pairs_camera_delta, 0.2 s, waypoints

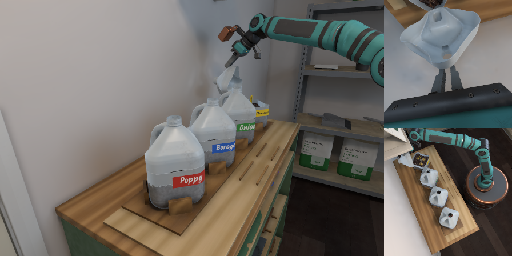R 179 -311 1137, -55 59 60, -53 32 -79, 14. Camera 436, -2 -93 -36

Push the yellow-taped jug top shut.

position x=+51 y=+9 z=-30 rotation rx=-0.3 ry=+0.1 rz=-0.2
